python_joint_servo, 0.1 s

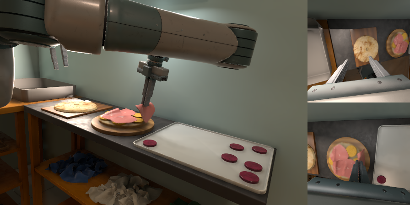R joints 85 54 -82 111 -89 83 -104, 580 -260 117, 6 18 -98, -34 -92 -19, 3. L joints 105 44 -100 77 -65 88 20, 684 291 225, -6 -26 -96, -21 -94 27, 80. Torso joints 656. Base. Camera -198 -564 307, 92 32 -22, 34 -94 8
right.servo_j([1.475, 0.946, -1.435, 1.934, -1.558, 1.457, -1.806])
right.gripper.move(0.003)
left.servo_j([1.833, 0.763, -1.739, 1.337, -1.136, 1.529, 0.346])
left.gripper.move(0.080)
torso.move(0.656)
base.move(0.000, 0.000, 0.000)

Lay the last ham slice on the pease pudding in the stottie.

right.servo_j([1.402, 0.990, -1.394, 1.946, -1.551, 1.304, -1.853])
right.gripper.move(0.005)
left.servo_j([1.832, 0.762, -1.739, 1.336, -1.136, 1.530, 0.345])
